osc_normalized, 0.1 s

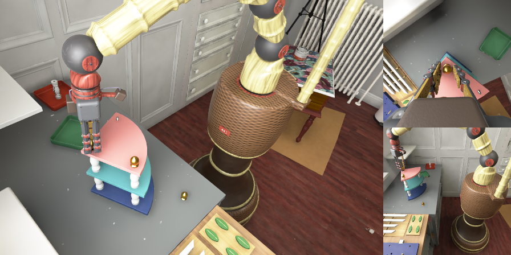R 766 -122 1031, 5 -2 -100, -44 -90 0, 34. Base. Camera 997 371 1628, -59 -41 -70, -67 73 14

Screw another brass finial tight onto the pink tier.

[-0.002, 0.001, 0.000, 0.000, 0.000, 0.000, 1.00, 0.000, 0.000, 0.000]
